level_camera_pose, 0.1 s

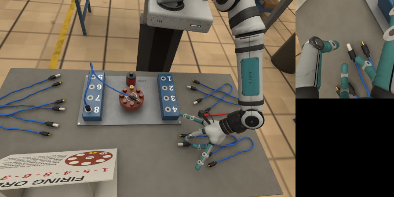R 266 664 226, -60 79 -10, 78 61 13, 51, tips 0 -33 147, 112 -37 129, 20 27 146, -20 27 146, -113 -37 129. Base. Camera 1537, 10 84 54, 99 -12 0
R566666306440579490578561513051t500500500i500500500m500500500r500500500l500500500 B500500500

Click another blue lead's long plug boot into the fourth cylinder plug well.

R566668306439579493578561510050i500499500
